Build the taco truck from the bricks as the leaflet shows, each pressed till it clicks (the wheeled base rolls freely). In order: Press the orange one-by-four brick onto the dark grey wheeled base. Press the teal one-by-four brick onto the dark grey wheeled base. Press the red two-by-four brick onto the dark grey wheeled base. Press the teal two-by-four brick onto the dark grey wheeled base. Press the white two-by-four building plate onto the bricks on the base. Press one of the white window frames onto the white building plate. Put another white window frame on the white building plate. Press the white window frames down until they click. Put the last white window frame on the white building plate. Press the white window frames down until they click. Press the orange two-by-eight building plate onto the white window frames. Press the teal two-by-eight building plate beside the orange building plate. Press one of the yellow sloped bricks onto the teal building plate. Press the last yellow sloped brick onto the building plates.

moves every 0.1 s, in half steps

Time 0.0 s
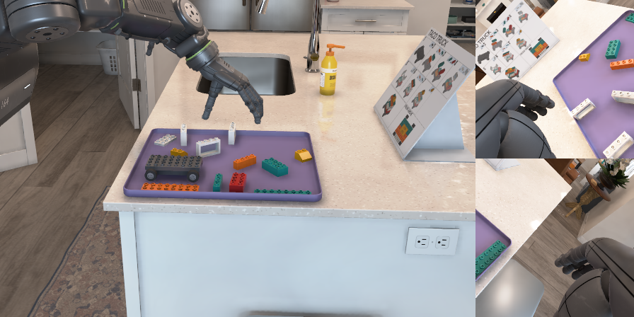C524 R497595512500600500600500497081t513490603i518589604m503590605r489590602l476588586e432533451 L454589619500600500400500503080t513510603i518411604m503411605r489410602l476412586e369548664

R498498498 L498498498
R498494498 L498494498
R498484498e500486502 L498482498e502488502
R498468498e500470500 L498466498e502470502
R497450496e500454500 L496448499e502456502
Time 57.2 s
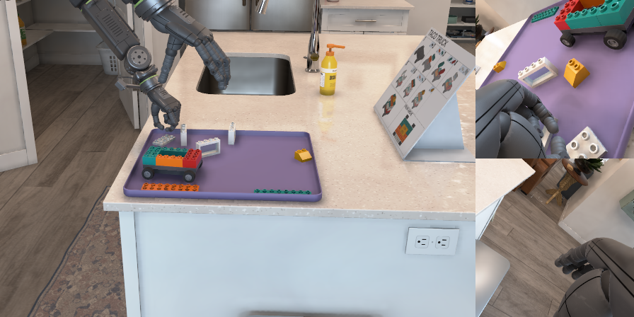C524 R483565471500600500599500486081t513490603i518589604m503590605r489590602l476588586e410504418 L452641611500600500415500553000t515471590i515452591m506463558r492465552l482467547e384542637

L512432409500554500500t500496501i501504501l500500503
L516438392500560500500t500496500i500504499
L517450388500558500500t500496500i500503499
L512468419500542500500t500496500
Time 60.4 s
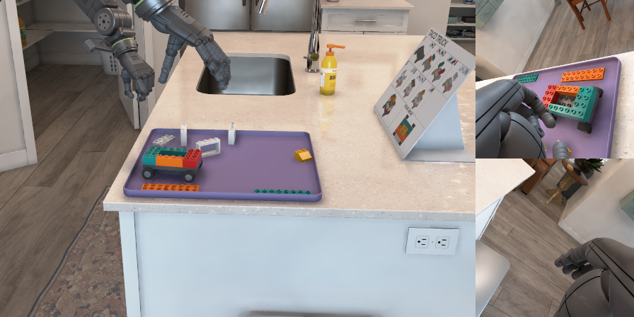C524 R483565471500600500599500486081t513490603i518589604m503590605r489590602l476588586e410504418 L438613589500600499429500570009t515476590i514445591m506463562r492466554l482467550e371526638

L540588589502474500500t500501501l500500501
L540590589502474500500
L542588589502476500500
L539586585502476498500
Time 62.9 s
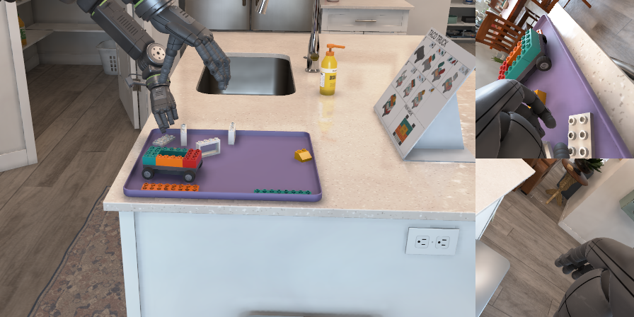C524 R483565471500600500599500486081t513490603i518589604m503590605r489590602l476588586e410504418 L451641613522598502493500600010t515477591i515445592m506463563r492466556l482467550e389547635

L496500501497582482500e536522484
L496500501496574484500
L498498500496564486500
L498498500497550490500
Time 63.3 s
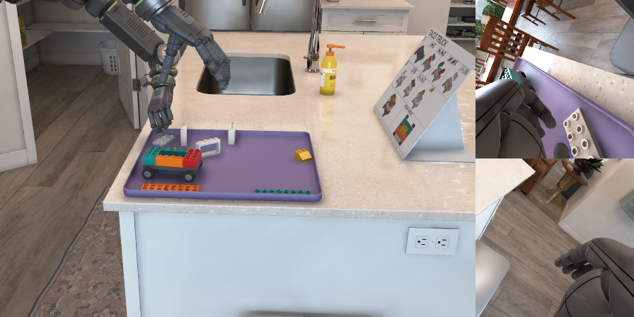C524 R483565471500600500599500486081t513490603i518589604m503590605r489590602l476588586e410504418 L451641613529595489535500594010t515477591i515445592m506463563r492466556l482467550e394550633

L498498500499532494500
L498498498499518496500
hold
hold
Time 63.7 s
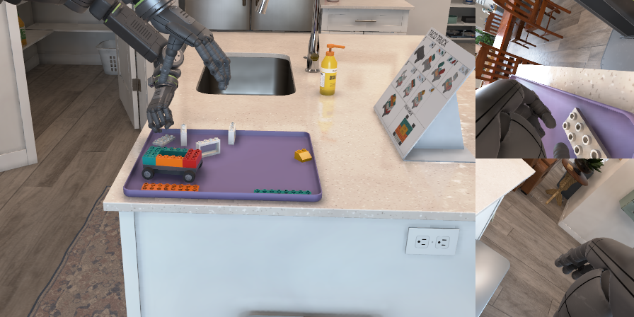C524 R483565471500600500599500486081t513490603i518589604m503590605r489590602l476588586e410504418 L451641613530594483548500588010t515477591i515445592m506463563r492466556l482467550e396551632

hold
hold
L498512500
L498526502
L498532500
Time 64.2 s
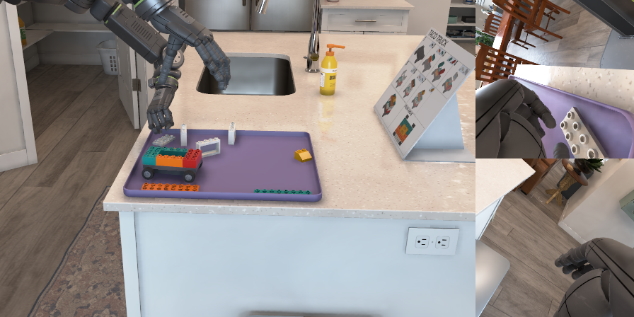C524 R483565471500600500599500486081t513490603i518589604m503590605r489590602l476588586e410504418 L451643613530594483548500588010t515477591i515445592m506463563r492466556l482467550e396552632

L498528498
L498520498
L498512498
L496506499
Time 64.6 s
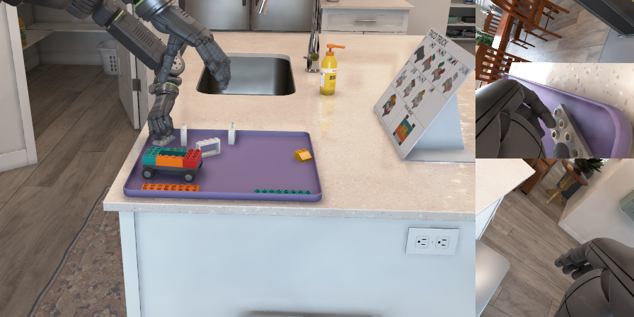C524 R483565471500600500599500486081t513490603i518589604m503590605r489590602l476588586e410504418 L451647613530594483548500588010t515477591i515445592m506463563r492466556l482467550e398555630

L498502498
L501500492
L504498483
L504498475
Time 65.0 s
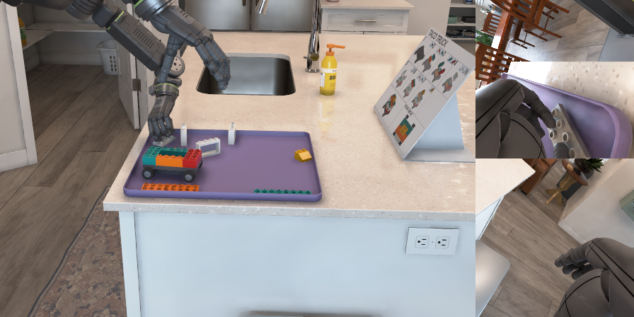C524 R483565471500600500599500486081t513490603i518589604m503590605r489590602l476588586e410504418 L451647613530594483548500588010t515477591i515445592m506463563r492466556l482467550e398555630

L504498473
L504498473
L504498473t500499499
L506498471
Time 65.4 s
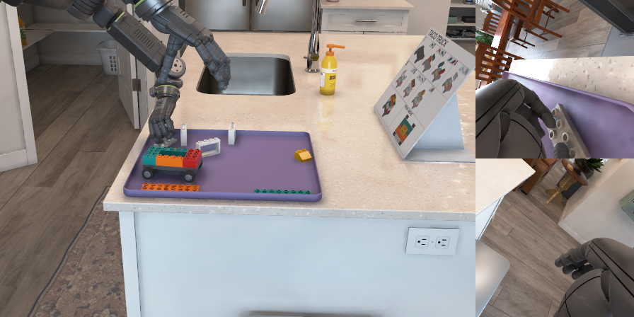C524 R483565471500600500599500486081t513490603i518589604m503590605r489590602l476588586e410504418 L452647608530594484548500588010t515477591i515445592m506463563r492466556l482467550e399555630

L504498473
L503498479
hold
L499492494t500501501
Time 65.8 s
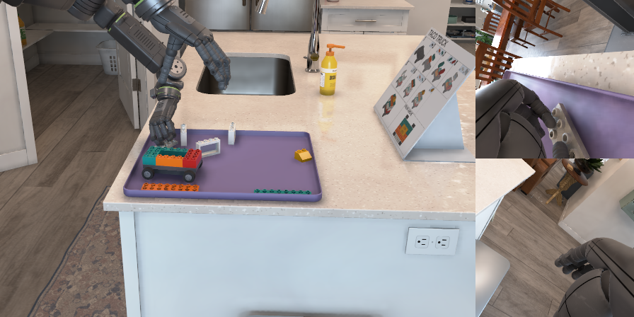C524 R483565471500600500599500486081t513490603i518589604m503590605r489590602l476588586e410504418 L453647605530594484548500588009t515476590i515445592m506463563r492466556l482467550e399556629

L498488498
L498488500
hold
hold
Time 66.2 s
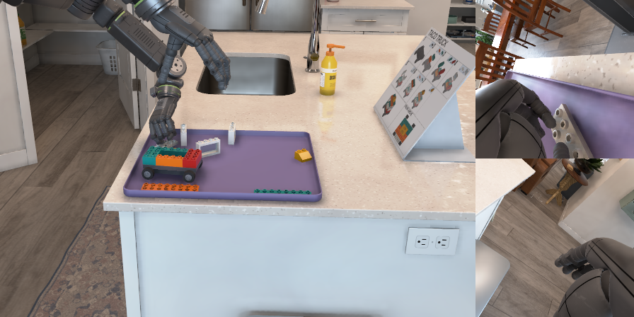C524 R483565471500600500599500486081t513490603i518589604m503590605r489590602l476588586e410504418 L453646605530594484548500588010t515477591i515445592m506463563r492466556l482467550e399555630

L498496498
hold
hold
L498498498500488502500i500499500
L498496498503474506500
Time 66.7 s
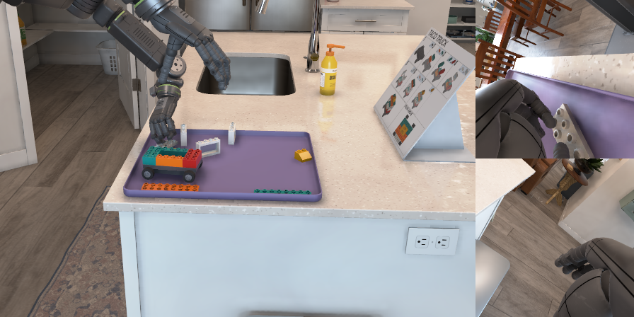C524 R483565471500600500599500486081t513490603i518589604m503590605r489590602l476588586e410504418 L453646605530594484545500589010t515477591i515445592m506463563r492466556l482467550e398555630

L497496496503458510500
L497494496504444512500
L497492496504430514500
L496490499502420516500
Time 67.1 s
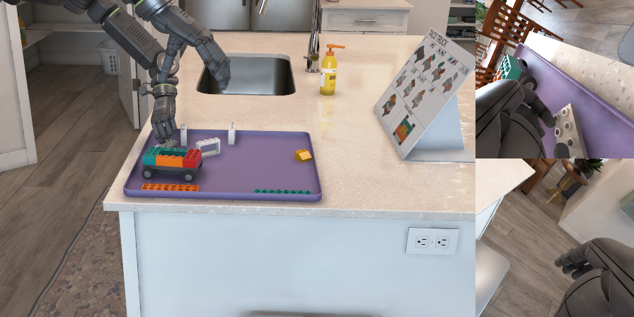C524 R483565471500600500599500486081t513490603i518589604m503590605r489590602l476588586e410504418 L453645605527596496516500599011t515477591i515444592m506463563r492466556l482467550e395552632

L498488498501414518500
L498488498497412519500
L498488498495412519500
L498488498493410519500
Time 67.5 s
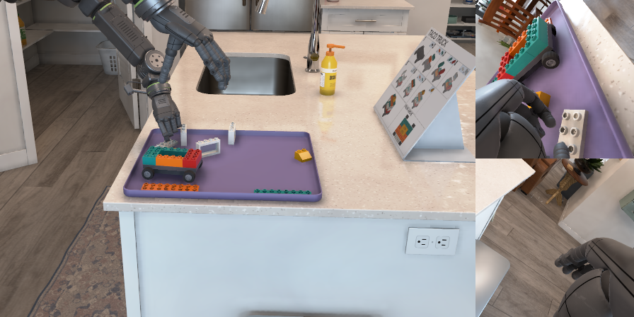C524 R483565471500600500599500486081t513490603i518589604m503590605r489590602l476588586e410504418 L453644606516599505469500595011t515477591i515444592m506463563r492466556l482467550e390548634

L498488498491410518500
L500488500488410516500
L500490500488418514500
L498492500488426512500
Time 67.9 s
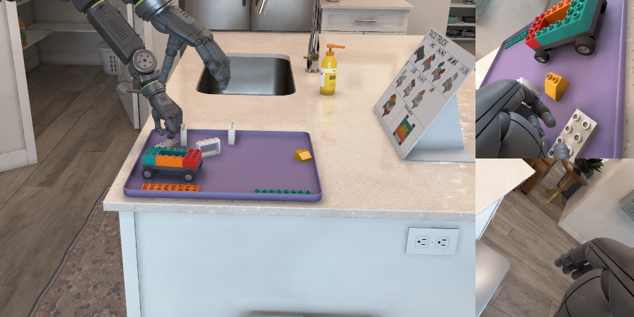C524 R483565471500600500599500486081t513490603i518589604m503590605r489590602l476588586e410504418 L453643606504600505429499570011t515477591i515444592m506463563r492466556l482467550e387545636

L500492498489438508500
L500494498491450505500
L500494498492466503500
hold
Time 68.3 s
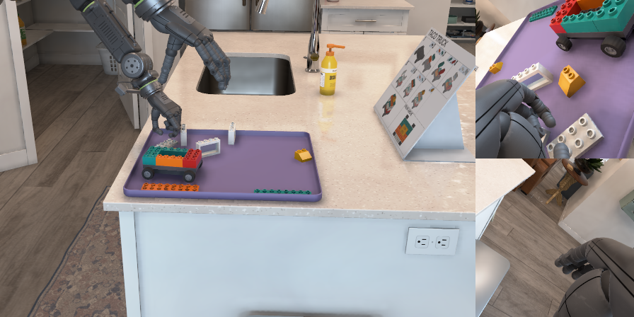C524 R483565471500600500599500486081t513490603i518589604m503590605r489590602l476588586e410504418 L453642606500600500413500550011t515477591i515444592m506463563r492466556l482467550e386544636

hold
hold
hold
hold
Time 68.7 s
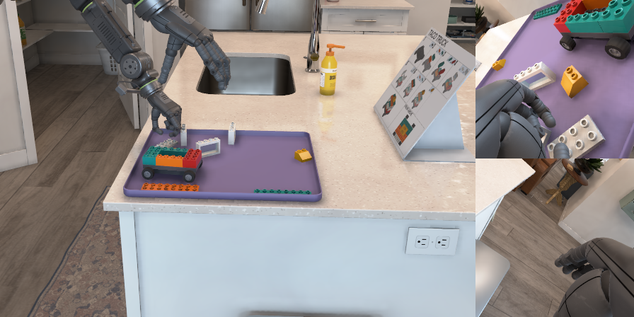C524 R483565471500600500599500486081t513490603i518589604m503590605r489590602l476588586e410504418 L453642606500600500412500548011t515477591i515444592m506463563r492466556l482467550e386544636

L497516494502504500500
L495532495502508500500
L495536495
L497526496
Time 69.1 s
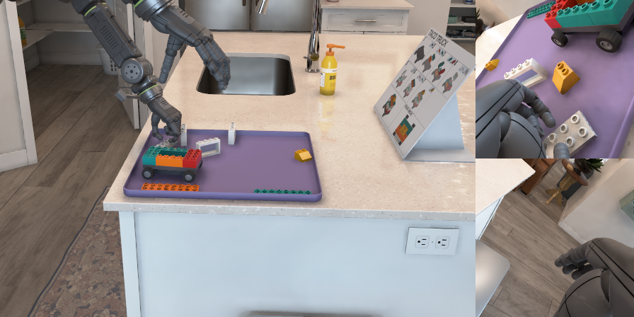C524 R483565471500600500599500486081t513490603i518589604m503590605r489590602l476588586e410504418 L452646606500600500414500551011t515477591i515444592m506463563r492466556l482467550e388546636

L498516498
L498510498
hold
hold
